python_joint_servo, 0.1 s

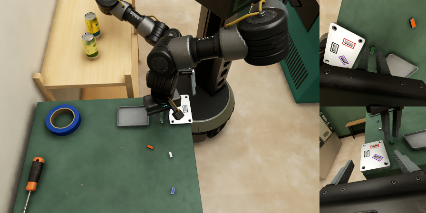R joints 67 -7 -115 100 25 -56 -111, 434 254 32, 57 76 -31, 80 -60 0, 100. L joints 107 33 -124 97 -64 12 41, 546 290 30, 0 0 -100, 93 -36 0, 19. Torso joints 690. Camera 859 633 816, -36 -41 -84, -76 65 1
right.servo_j([1.166, -0.118, -2.013, 1.751, 0.440, -0.985, -1.938])
right.gripper.move(0.100)
left.servo_j([1.875, 0.580, -2.162, 1.699, -1.120, 0.201, 0.722])
left.gripper.move(0.019)
torso.move(0.690)

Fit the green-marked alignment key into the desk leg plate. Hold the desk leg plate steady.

right.servo_j([1.155, -0.126, -2.013, 1.715, 0.432, -0.961, -1.929])
left.servo_j([1.852, 0.576, -2.167, 1.695, -1.105, 0.183, 0.701])
left.gripper.move(0.014)
